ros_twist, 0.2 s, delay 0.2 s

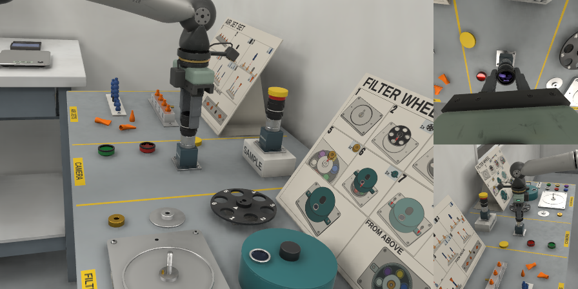R 692 165 970, 0 0 -100, 17 -99 0, 37. Camera 431 -694 1292, 33 86 -39, 94 -32 9

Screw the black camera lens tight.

twist: {linear: {x: 0.000, y: 0.000, z: 0.000}, angular: {x: 0.00, y: 0.00, z: 0.00}}
gripper: {position: 0.052}
